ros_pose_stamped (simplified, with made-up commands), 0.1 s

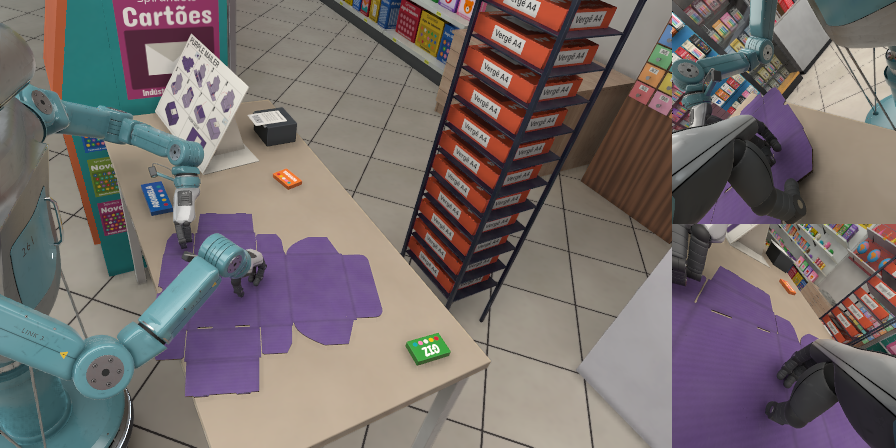R 575 3 17, 1 1 -100, 57 82 1, 33, tips 14 23 124, 21 73 125, 4 70 125. L 418 170 7, 1 -9 -100, -8 99 -9, 29, tips 15 -16 107, 16 -77 108, 6 -44 74. Base. Camera 567 -792 897, 19 74 -64, 98 -13 13
right_pose: {position: {x: 0.5750, y: 0.0030, z: 0.0173}, orientation: {x: 0.300, y: 0.954, z: 0.005, w: 0.005}}
right_gripper: {position: 0.0332}
right_thumb: {thumb_x: 0.0140, thumb_y: 0.0229, thumb_z: 0.1237}
right_index: {index_x: 0.0213, index_y: 0.0728, index_z: 0.1254}
right_middle: {middle_x: 0.0042, middle_y: 0.0696, middle_z: 0.1251}
left_pose: {position: {x: 0.4176, y: 0.1705, z: 0.0069}, orientation: {x: -0.041, y: 0.998, z: -0.045, w: 0.003}}
left_gripper: {position: 0.0293}
left_thumb: {thumb_x: 0.0154, thumb_y: -0.0162, thumb_z: 0.1068}
left_index: {index_x: 0.0160, index_y: -0.0773, index_z: 0.1078}
left_middle: {middle_x: 0.0064, middle_y: -0.0437, middle_z: 0.0743}
base: {forward: 0.0000, left: 0.0000, turn_left: 0.000}

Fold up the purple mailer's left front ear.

right_pose: {position: {x: 0.5717, y: 0.0001, z: -0.0016}, orientation: {x: 0.300, y: 0.954, z: -0.002, w: 0.000}}
right_gripper: {position: 0.0303}
right_thumb: {thumb_x: 0.0157, thumb_y: 0.0246, thumb_z: 0.1244}
right_index: {index_x: 0.0213, index_y: 0.0702, index_z: 0.1260}
right_middle: {middle_x: 0.0043, middle_y: 0.0698, middle_z: 0.1252}
left_pose: {position: {x: 0.4190, y: 0.1653, z: 0.0172}, orientation: {x: -0.041, y: 0.998, z: -0.045, w: 0.002}}
left_gripper: {position: 0.0290}
left_thumb: {thumb_x: 0.0164, thumb_y: -0.0165, thumb_z: 0.1067}
left_index: {index_x: 0.0159, index_y: -0.0774, index_z: 0.1079}
left_middle: {middle_x: 0.0065, middle_y: -0.0437, middle_z: 0.0741}
base: {forward: 0.0002, left: -0.0001, turn_left: 0.000}
